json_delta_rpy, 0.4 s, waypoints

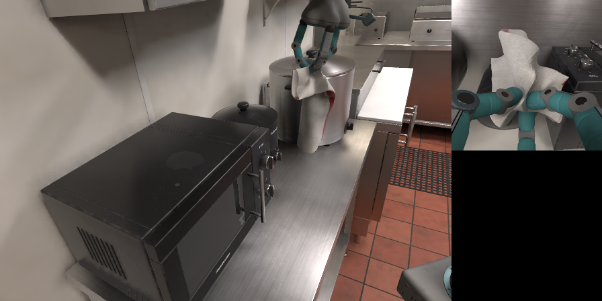R 193 -498 398, 21 -7 -98, 94 31 18, 7, tips 0 -17 177, 7 4 171, -14 8 175. Camera 597 242 633, -15 -85 -51, -97 24 -10

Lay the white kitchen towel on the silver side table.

{"arm": {"position": {"x": -7.4, "y": -5.4, "z": -165.1}, "rotation": {"roll": 3.7, "pitch": 11.2, "yaw": 19.2}, "grip": 0.06, "thumb": {"thumb_x": 0.0, "thumb_y": 25.2, "thumb_z": -16.8}, "index": {"index_x": -22.9, "index_y": -13.9, "index_z": -19.5}, "middle": {"middle_x": 28.7, "middle_y": -16.4, "middle_z": -23.2}}}
